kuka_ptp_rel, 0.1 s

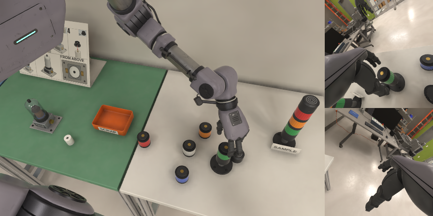R joints 45 -21 28 147 41 -150, 638 78 238, 0 0 -100, 100 0 0, 96, tips 15 -12 123, 26 105 124, 5 106 125, -16 106 122, -40 102 103. L joints -23 29 100 48 -44 -35, 323 370 157, -1 0 -100, -87 49 1, 72, tips 15 -3 125, 24 -90 126, 5 -90 125, -11 -40 66, -27 -38 59. Torso joints 742. Base. Camera 459 -37 902, -43 42 -80, 76 65 -7

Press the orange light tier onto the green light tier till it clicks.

R: PTP_REL {A1 0.07, A2 -0.01, A3 -0.14, A4 -0.04, A5 -0.05, A6 0.09}
L: PTP_REL {A1 -4.09, A2 3.95, A3 2.38, A4 1.64, A5 3.13, A6 2.04}
L: GRIP(71.7)
